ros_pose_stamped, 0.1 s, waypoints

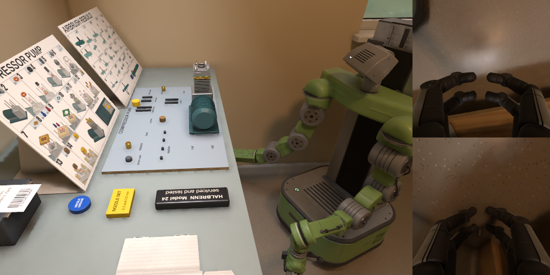R 371 -550 22, 6 -3 -100, 91 41 4, 15, tips 18 -15 147, 18 16 146, -18 15 147, -18 -15 147. L 490 237 263, 0 0 -100, 60 80 0, 16, tips 18 16 130, 18 -16 130, -18 -15 131, -18 15 131. Base. Camera 1023 625 1278, -35 -76 -55, -91 42 0
right_pose: {position: {x: 0.3711, y: -0.5496, z: 0.0222}, orientation: {x: 0.544, y: 0.839, z: 0.001, w: 0.034}}
right_gripper: {position: 0.0151}
right_thumb: {thumb_x: 0.0182, thumb_y: -0.0152, thumb_z: 0.1467}
right_index: {index_x: 0.0184, index_y: 0.0159, index_z: 0.1462}
right_middle: {middle_x: -0.0184, middle_y: 0.0155, middle_z: 0.1465}
right_ring: {ring_x: -0.0184, ring_y: -0.0154, ring_z: 0.1465}
left_pose: {position: {x: 0.4897, y: 0.2372, z: 0.2633}, orientation: {x: 0.315, y: 0.949, z: 0.002, w: 0.000}}
left_gripper: {position: 0.0159}
left_thumb: {thumb_x: 0.0184, thumb_y: 0.0160, thumb_z: 0.1303}
left_index: {index_x: 0.0184, index_y: -0.0159, index_z: 0.1303}
left_middle: {middle_x: -0.0184, middle_y: -0.0154, middle_z: 0.1308}
left_ring: {ring_x: -0.0184, ring_y: 0.0151, ring_z: 0.1305}
base: {forward: 0.0000, left: 0.0000, turn_left: 0.000}

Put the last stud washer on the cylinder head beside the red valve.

right_pose: {position: {x: 0.3729, y: -0.5568, z: 0.0212}, orientation: {x: 0.544, y: 0.839, z: 0.001, w: 0.034}}
right_gripper: {position: 0.0150}
right_index: {index_x: 0.0184, index_y: 0.0168, index_z: 0.1462}
right_middle: {middle_x: -0.0184, middle_y: 0.0144, middle_z: 0.1456}
right_ring: {ring_x: -0.0184, ring_y: -0.0144, ring_z: 0.1456}
left_pose: {position: {x: 0.4897, y: 0.2372, z: 0.2631}, orientation: {x: 0.315, y: 0.949, z: 0.001, w: 0.000}}
left_gripper: {position: 0.0168}
left_thumb: {thumb_x: 0.0184, thumb_y: 0.0159, thumb_z: 0.1303}
left_index: {index_x: 0.0184, index_y: -0.0160, index_z: 0.1302}
left_middle: {middle_x: -0.0184, middle_y: -0.0155, middle_z: 0.1307}
left_ring: {ring_x: -0.0184, ring_y: 0.0152, ring_z: 0.1304}
base: {forward: -0.0001, left: 0.0003, turn_left: 0.000}
